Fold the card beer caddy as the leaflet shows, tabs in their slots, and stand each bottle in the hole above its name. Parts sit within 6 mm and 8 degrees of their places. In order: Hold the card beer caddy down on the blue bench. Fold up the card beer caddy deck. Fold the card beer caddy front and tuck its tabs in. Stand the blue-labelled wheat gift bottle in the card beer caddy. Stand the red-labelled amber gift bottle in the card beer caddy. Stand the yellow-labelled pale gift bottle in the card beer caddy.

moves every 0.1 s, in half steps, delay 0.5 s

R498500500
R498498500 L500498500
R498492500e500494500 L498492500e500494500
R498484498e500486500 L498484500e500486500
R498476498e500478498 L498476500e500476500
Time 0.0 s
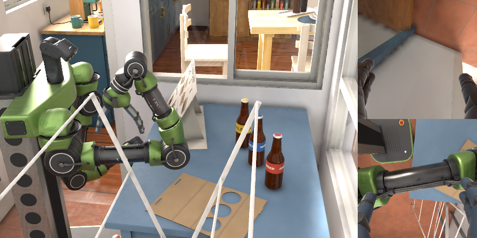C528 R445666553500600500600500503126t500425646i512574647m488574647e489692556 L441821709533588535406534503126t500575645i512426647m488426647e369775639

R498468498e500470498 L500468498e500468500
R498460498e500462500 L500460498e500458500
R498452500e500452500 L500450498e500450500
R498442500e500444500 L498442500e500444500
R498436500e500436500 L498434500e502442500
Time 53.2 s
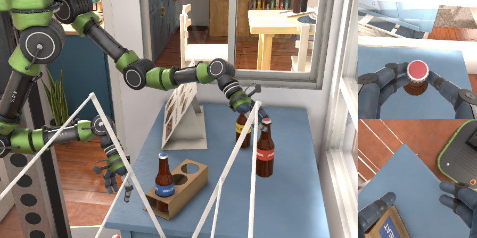C528 R443716529499599486434510575065t500459641i512541642m488541642e346665538 L561664552568571481472501404022t500520645i512481647m488480646e455646620

L354466484500544500500
L352470484500546500500
L352476484502550500500
L352488484502554500500
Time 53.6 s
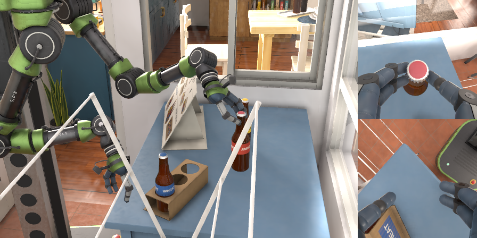C528 R443716529499599486434510575065t500459641i512541642m488541642e346665538 L536655549562571465449501414022t500520645i512481647m488480646e446655623

L356498483502556500500
L372512486500556500500
L398522489500552500500
L433532494500540500500
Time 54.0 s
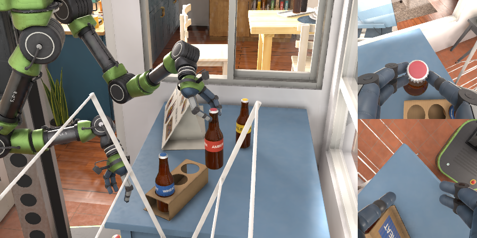C528 R443716529499599486434510575065t500459641i512541642m488541642e346665538 L516651546553570453432502426022t500520645i512481647m488481646e439661625

L464534495
L485526499
hold
L495502503500502500500
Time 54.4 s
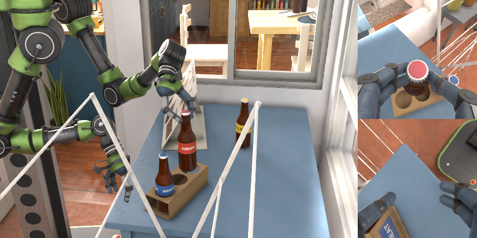C528 R443716529499599486434510575065t500459641i512541642m488541642e346665538 L494654544536571439412503452022t500520645i512481647m488481646e433665626

hold
L496496503
hold
L500500502500500502500
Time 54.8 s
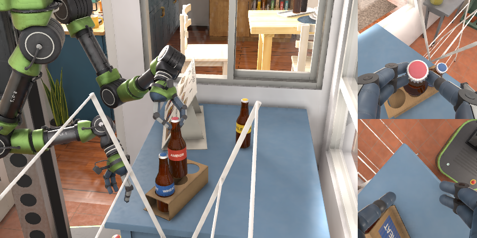C528 R443716529499599486434510575065t500459641i512541642m488541642e346665538 L491658543532571437409503458022t500520645i512481647m488481646e432666627

L503508504501500504500
L503520504499500506500
L501530504
L499544504
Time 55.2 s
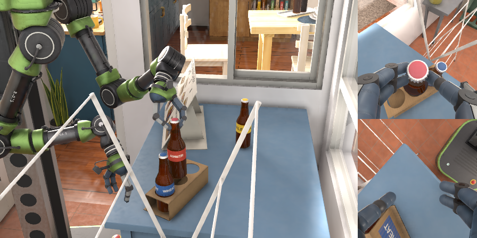C528 R443716529499599486434510575065t500459641i512541642m488541642e346665538 L491658543531571437409503459022t500520645i512481647m488481646e432666627

L497560505
L497572505500500500500
L497582505
L496574503
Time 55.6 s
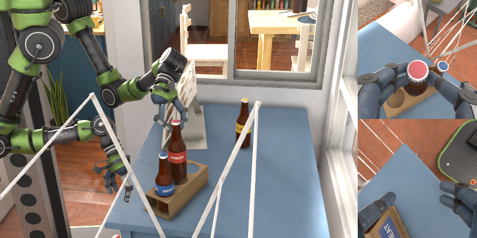C528 R443716529499599486434510575065t500459641i512541642m488541642e346665538 L492661543529572437409501459022t500520645i512481647m488481646e432666628

L496560503
L496538503
hold
hold
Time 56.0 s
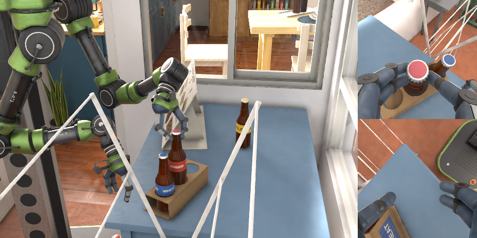C528 R443716529499599486434510575065t500459641i512541642m488541642e346665538 L492673543529572437409500459022t500520645i512481647m488481646e428669631

hold
hold
L498498502t500484494i500515495m500514495
Lt500495499i500505499m500505499
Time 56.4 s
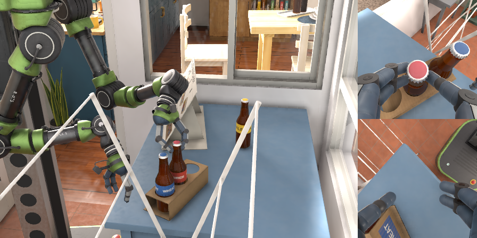C528 R443716529499599486434510575065t500459641i512541642m488541642e346665538 L492680543529572437409500459022t500520645i512481647m488481646e426670632

Lt500501500i500499500m500499500
Lt500502500i500498500m500498500
Lt500502500i500497500m500497500
Lt500503500i500496500m500496500
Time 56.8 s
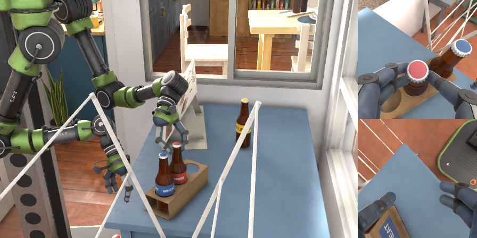C528 R443716529499599486434510575065t500459641i512541642m488541642e346665538 L492681543529572437409500459024t500521645i512481647m488480647e425670632

Lt500513500i500487500m500488500
Lt500522500i500482500m500483500
Lt500515500
Lt500507500m500491500
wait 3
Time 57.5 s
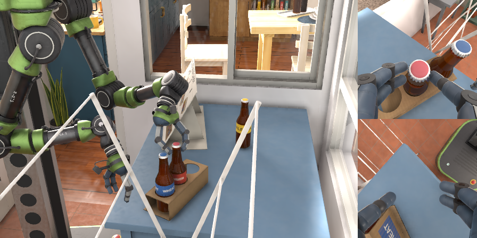C528 R443716529499599486434510575065t500459641i512541642m488541642e347665538 L492680543529572437409500459050t500535646i512468647m488468647e426670632

hold
hold
hold
L496496503
L494486509
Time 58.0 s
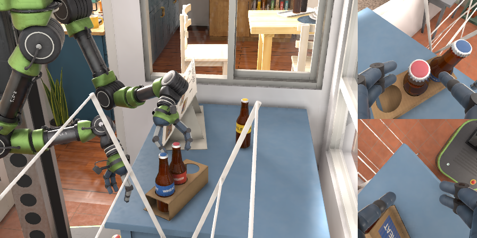C528 R443716529499599486434510575065t500459641i512541642m488541642e347665538 L492681543529572437409500459065t500542645i512460647m488460647e426670632

L488474521
L483458538502496502500
L483444555505490505500
L501436573513474514500
L525438589519458525500
L558444602525446530500
L584450611525440532500
L602456616523442532500
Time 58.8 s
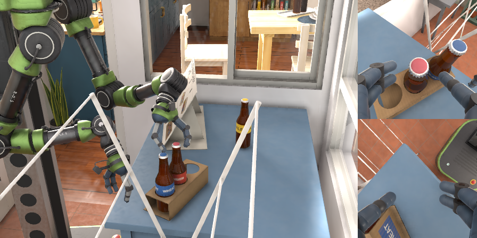C528 R443716529499599486434510575065t500459641i512541642m488541642e347665538 L490677547529572437409500458065t500542645i512460647m488460647e425671634

L610462618521444530500
L614466617518448529500
L616468617518450527500
L618470614516450525500
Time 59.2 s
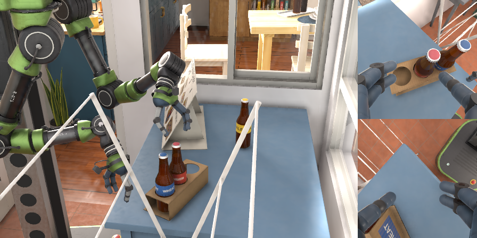C528 R443716529499599486434510575065t500459641i512541642m488541642e346665538 L497667563532583455423494436065t500542645i512460647m488460647e430669635

L620474614515452523500
L620478616513452524500
L620480616513452524500
L619486618511452524500
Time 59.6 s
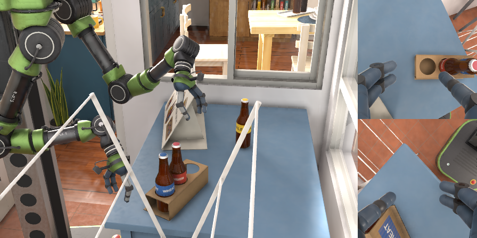C528 R443716529499599486434510575065t500459641i512541642m488541642e346665538 L515662581528592473447491416065t500542645i512460647m488460647e444662636

L617492619511452524500
L612504616511450524500
L603516609511450524500
L580534588508454521500
